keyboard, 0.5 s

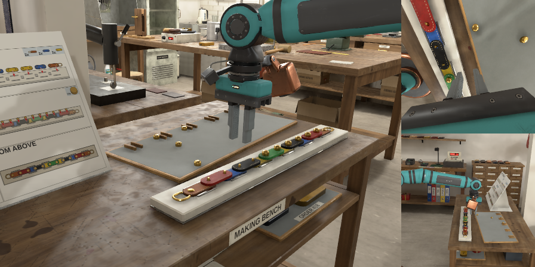R 90 269 798, 0 100 0, -73 0 68, 25. Camera 333, 1 32 95, 100 -2 0

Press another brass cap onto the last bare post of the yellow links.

> a85 f3 w44
